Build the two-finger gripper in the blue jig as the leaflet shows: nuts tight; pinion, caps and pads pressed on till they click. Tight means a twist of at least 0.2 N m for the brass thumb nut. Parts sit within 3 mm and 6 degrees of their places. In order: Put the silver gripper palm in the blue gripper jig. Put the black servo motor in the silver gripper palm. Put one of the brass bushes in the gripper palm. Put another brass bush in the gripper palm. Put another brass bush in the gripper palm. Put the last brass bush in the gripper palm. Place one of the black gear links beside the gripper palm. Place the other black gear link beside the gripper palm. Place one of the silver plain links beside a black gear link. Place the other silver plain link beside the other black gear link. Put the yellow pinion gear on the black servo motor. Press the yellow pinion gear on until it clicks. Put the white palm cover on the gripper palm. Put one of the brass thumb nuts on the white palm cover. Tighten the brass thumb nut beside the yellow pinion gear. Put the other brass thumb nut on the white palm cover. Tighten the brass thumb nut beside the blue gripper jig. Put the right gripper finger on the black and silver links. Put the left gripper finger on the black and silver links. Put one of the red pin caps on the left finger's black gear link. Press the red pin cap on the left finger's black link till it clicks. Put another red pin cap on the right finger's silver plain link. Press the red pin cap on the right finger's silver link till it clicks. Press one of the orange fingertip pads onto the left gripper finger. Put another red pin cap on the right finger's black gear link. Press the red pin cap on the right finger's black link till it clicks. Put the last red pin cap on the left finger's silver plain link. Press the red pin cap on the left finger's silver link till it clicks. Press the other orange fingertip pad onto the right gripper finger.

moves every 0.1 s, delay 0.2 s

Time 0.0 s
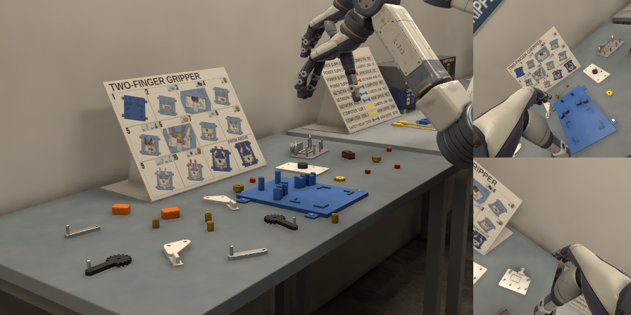C514 R560539699500600500421500562096t515488623i521606624m504606625r487607622l472604602e652495727 L549552582500600500579500438096t515512623i521394624m504394625r487393622l472396602e605563525

hold
B500503502
B500512509
B500526518
B500539527
B501550534
B503557540
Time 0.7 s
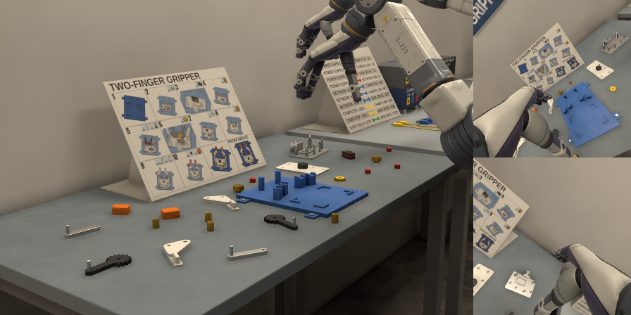C514 R556539694500600499420500560096t515488623i521606624m504606625r487607622l472604602e646495722 L548551576500600499580500440096t515512623i521394624m504394625r487393622l472396602e604563520

B504564544
B506567547
B509567547
B511563545
B512558541
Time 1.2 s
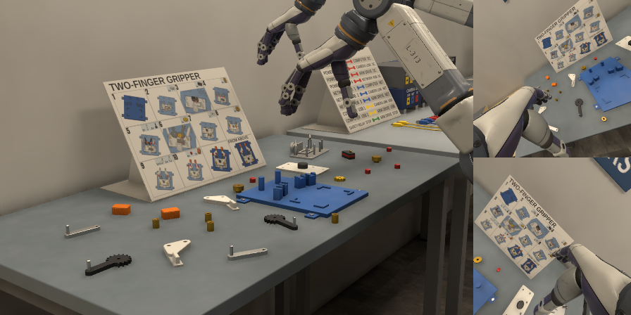C514 R528539649500600500412500548096t515488623i521606624m504606625r487607622l472604602e613495691 L537551531500600500588500452096t515512623i521394624m504394625r487393622l472396602e601564485

B511549535
B510539528
B508527520
B505515512
hold
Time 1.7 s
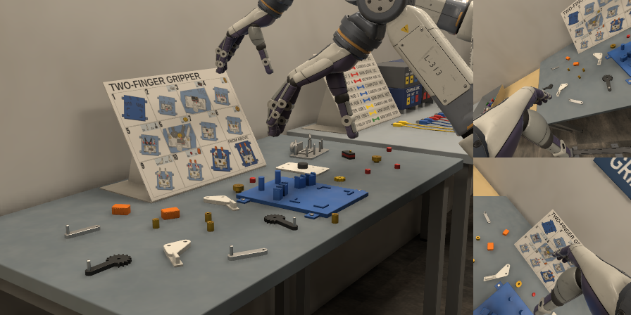C514 R502539602500600500406500535096t515488623i521606624m504606625r487607622l472604602e583495659 L528552488500600501594500465096t515512623i521394624m504394625r487393622l472396602e599564453

hold
hold
hold
hold
hold
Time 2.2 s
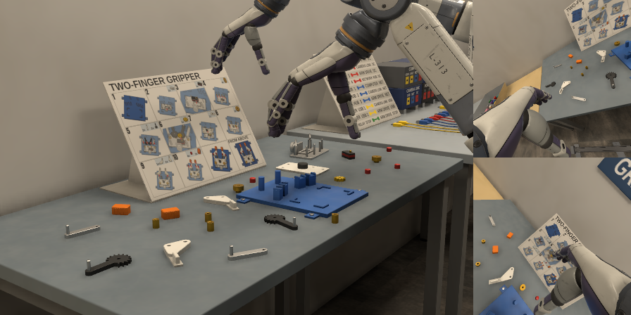C514 R501539600500600500406500534096t515488623i521606624m504606625r487607622l472604602e579495655 L529551485500600500594500466096t515512623i521394624m504394625r487393622l472396602e599563449

hold
hold
hold
Rr500499500
Ri501500500m501500500r500480501l501492504
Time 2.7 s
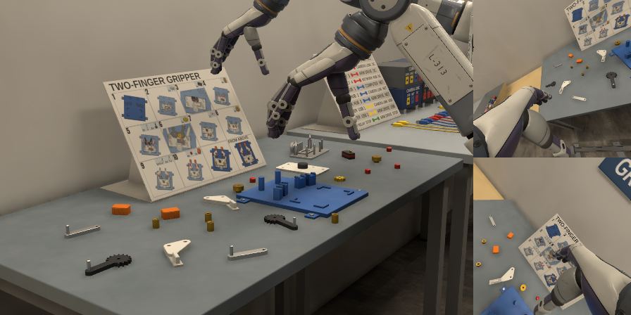C514 R501539599500600500406500533096t515488623i521606624m504606625r487607622l472604602e579495655 L528551485500600500594500467096t515512623i521394624m504394625r487393622l472396602e599563449

Ri502500500m502500500r501448487l503463506
Ri502500500r502439457l507440486
Rr502461448l506449460
Rr502489463l507477456
Rr501499489l501496476
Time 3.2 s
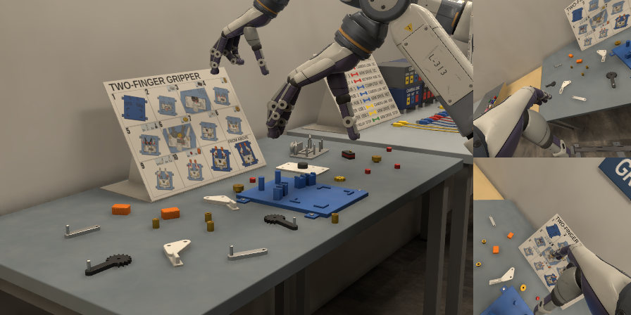C514 R501539599500600500406500533096t515488623i523605624m506606625r489551604l473561606e579495655 L528552485500600500594500467096t515512623i521394624m504394625r487393622l472396602e599563449

Rr500500498l500500492
Rr500500498
R500500499499500500500r500501497l500500498
R501502498496501500500r500500498l500500498
R502503497492502499500l500500498e501501505
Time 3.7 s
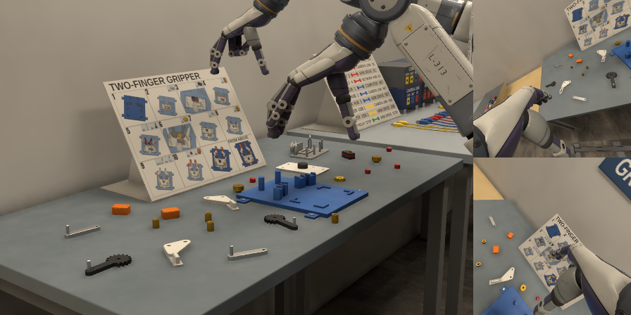C514 R501539599500600500406500533096t515488623i523606624m506606625r490540568l479538563e579495655 L528551485500600500594500467096t515512623i521394624m504394625r487393622l472396602e599563449

R503505495488504498500e503499507
R503504493483506497500e504499509
R504504490478508496500l500501499e504502512
R505503488474510495500e506501515
R506501487470512494500e508501518
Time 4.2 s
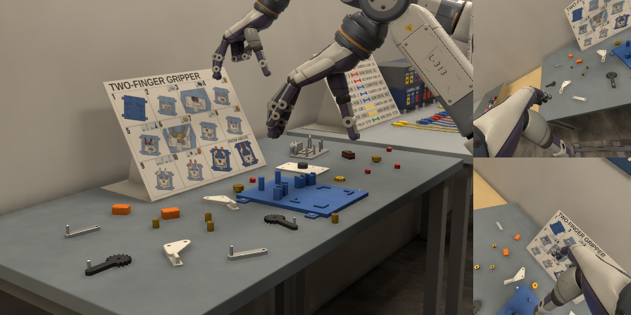C514 R502541596502598481408509538096t515488623i523606624m506606625r490540566l479538560e580496657 L528552485500600500594500467096t515512623i521394624m504394625r487393622l472396602e599563449

R507497487466515492500e510501521
R507491487461518490500e511502523
R505486489458521487500e512503524
R503480492454524485500e514505526
R499473498451527482500e515504526
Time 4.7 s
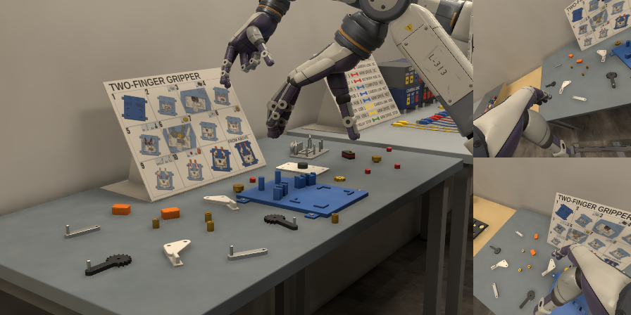C514 R505538587502573432422544544096t515488623i523606624m506606625r490540566l479539560e583496666 L528551485500600500594500467096t515512623i521394624m504394625r487393622l472396602e599563449

R496467505449530479500e517507528
R491463515447532476500e519506528
R487461526444534473500e521508529
R483462539441536471500e523507529
R480466552440537469500e525508529
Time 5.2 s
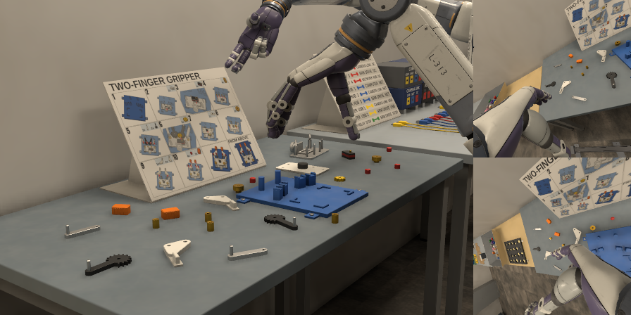C514 R502521588472503404462592514096t515488623i523606624m506606625r490540566l479539560e591498678 L528552485500600500594500467096t515512623i521394624m504394625r487393622l472396602e599563449

R479473565438537468500e527508528
R480482576437537468500
R483494585436537467500
R489507592436537468500
R496520594437537470500
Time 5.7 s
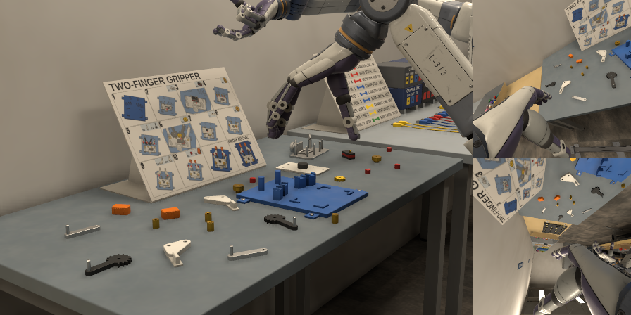C514 R490506619414462467494573432096t515488623i523606624m506606625r490540566l479539560e603501691 L528552485500600500594500467096t515512623i521394624m504394625r487393622l472396602e599564449

R504532594437538471500
R513542592439539473500
R522550587442539475500
R531556580444539477500e530507515
R538558570448539479500e528503512
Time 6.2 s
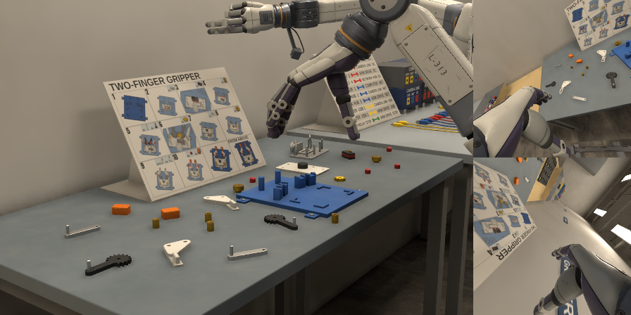C514 R491521667412518543455491411096t515488623i523606624m506606625r490540566l479539560e617505702 L528552485500600500594500467096t515512623i521394624m504394625r487393622l472396602e599563449

R543557560452539481500e527501510
R546555549456538482500e525504509
R548551540460536484500e524506508
R548547530465534485500e523505507
R546542522470531487500e519504505
